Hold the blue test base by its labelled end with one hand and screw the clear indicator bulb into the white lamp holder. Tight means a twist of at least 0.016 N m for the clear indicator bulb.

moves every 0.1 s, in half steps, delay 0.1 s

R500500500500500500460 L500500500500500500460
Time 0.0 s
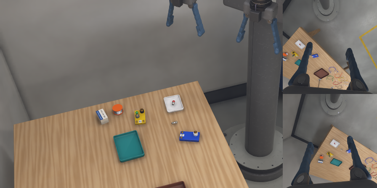C542 R513761611500600500579500439124e464706678 L572754567500600500580500440124e642715529

R498502488499508496460 L496512499499504504460
R496506470494518489460 L489530499496510512460
R493512441492530484460 L477556495494516519500
R488518415490538478467 L461580492493520523460
R486522397491544473500 L444594490493522523460
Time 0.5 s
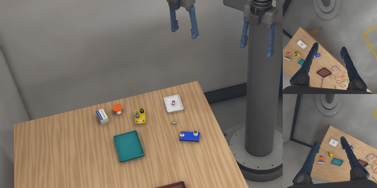C542 R512762604507600496570492429063e464711676 L569762566492600498575505434084e644720528

R484526389492546471500 L426600487491522524460
R483528388494548470500 L413596485489522525460
R482528386494546470500 L402590485489520525460
R482530384495546468500 L395582483489520525479
R482532386495546468500 L388578481487520525500e456566502
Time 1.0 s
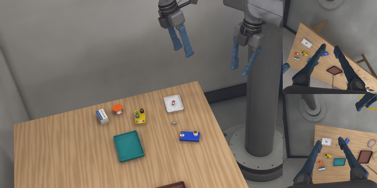C542 R509767581525596488541478412062e465722666 L552780563476597494563511423024e639733527

R482534386497546467500 L384572480487522525500e453564505
R485538387499546466500 L381568479486520526500e450562509
R483540388501544466500 L378564478485520524500e449558511
R484544389503544465500 L377562479485520524500
R484548391505544465500 L377562479483520525500e448542514
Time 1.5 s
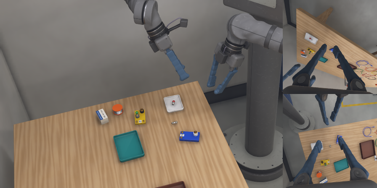C542 R506775559542588479507474404062e470733654 L528794559460591490550512414024e628744528

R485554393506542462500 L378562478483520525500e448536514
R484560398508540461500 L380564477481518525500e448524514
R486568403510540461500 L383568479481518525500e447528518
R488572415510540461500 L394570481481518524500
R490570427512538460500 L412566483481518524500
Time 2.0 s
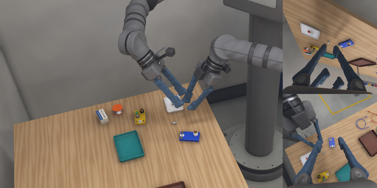C542 R503787539558576471474484405062e481743640 L505807554445582486537508407024e617751531

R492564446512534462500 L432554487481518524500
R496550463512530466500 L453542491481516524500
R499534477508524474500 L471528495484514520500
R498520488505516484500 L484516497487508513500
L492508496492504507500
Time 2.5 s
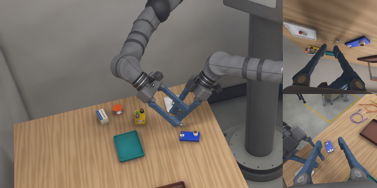C542 R502796531567565464454499411062e490749632 L495816553433572483526501403024e616759534

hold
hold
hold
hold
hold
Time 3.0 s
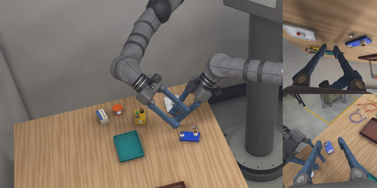C542 R502796531567564464453500412062e490750632 L494816552432571482525500403024e616760534

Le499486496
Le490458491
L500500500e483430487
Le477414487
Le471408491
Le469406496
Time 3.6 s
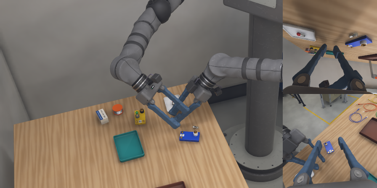C542 R502796531567564464453500412062e490750632 L494816553432571482525500403024e613748532

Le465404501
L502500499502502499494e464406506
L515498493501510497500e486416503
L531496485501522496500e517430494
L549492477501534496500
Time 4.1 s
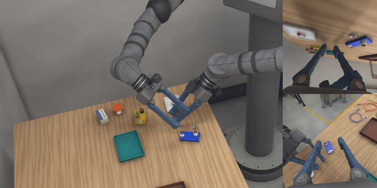C542 R502796531567564464453500412062e490750632 L495816552431571484523500403024e609731532

L564488472501544496500
L572488469501548497500
L574490469502550499500
L562496472503546503500
L543500477502540506500
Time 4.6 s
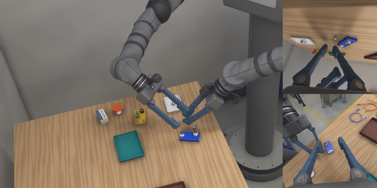C542 R502796531567564464453499412062e490750632 L508815547431572505493500400018e619716531

L528506484501532504500e480452515
L516506492501522502500e484476510
L512508498500514500500e493492504
Le496498501
hold
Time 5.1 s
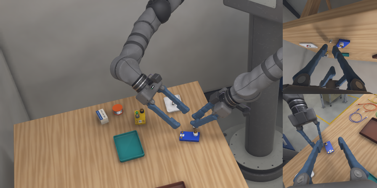C542 R502796531567564464453500412062e490750632 L513815544431570518475500403018e617710532

hold
hold
L497512499500508500500e493512498
L496522499500514500500e487520498
L496530499499520498500e483528499
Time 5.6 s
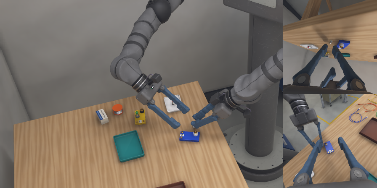C542 R502796531567564464453500412062e490750632 L513817544432570520471500404018e616711532

L498528501499520498500
L501522502499516498500
L503516501
L500510500500506500500
L500506500
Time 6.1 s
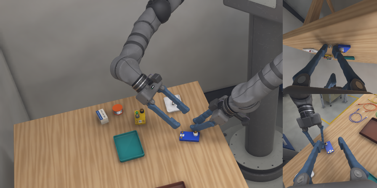C542 R502796531567564464453500412062e490750632 L513821545435571527462500408018e613715532

hold
L500502500500500500490
hold
hold
hold
L500500500500500500497
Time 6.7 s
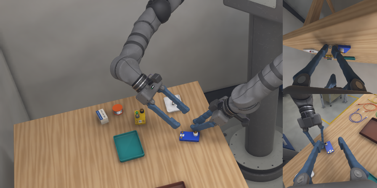C542 R502796531567564464453500412062e490750632 L513821545435571527461500408009e613715532

hold
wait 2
L502492499502496499500
R500504500 L506484498506492498500
R504516505502500499500 L509476497514482497500
R507532508 L511472496523470494500
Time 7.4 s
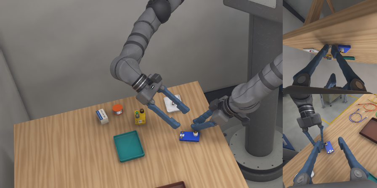C542 R502797531567564464453500412062e490750632 L513820544435571527463502407009e615714532

R510556511 L511470496535454492500
R508576512 L511470494547440488500
R508590510500502500500 L511472494555432488500
R506592506 L510472492559430488500
R503580503 L508472493560430490500
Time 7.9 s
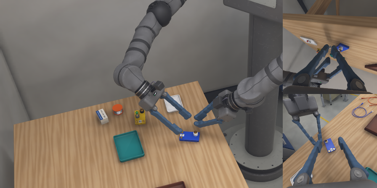C542 R504810533568564464453500412062e491758634 L516814543430568522499530405009e621711531

R501564502 L506472494561430492500
R500544500 L503472495561430492500
R500528500500500500468 L502472493563430491500
R500516500 L499474492563430491500
L497474492565432493500
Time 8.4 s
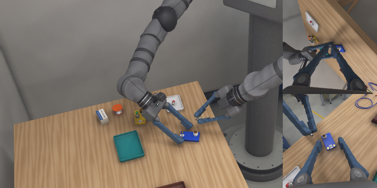C542 R504820534568564464452500412062e496760631 L516808542425565514543564436009e630713529

L494474489565432493500e543540490
L492474490565432493500e541544490
L493476485565432493500e537548492
L494482483565432493500e533550493
L495490479567432492500
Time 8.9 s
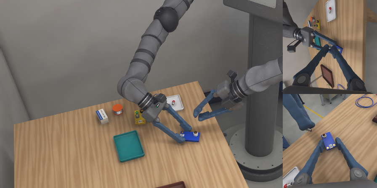C542 R504821533568564464452500412041e496760630 L515804540423564507564577496009e638722527

L494500477567432492500
L495510479567432492500
L496518482567430492500
L499524485567430492500
L500526487564430491500
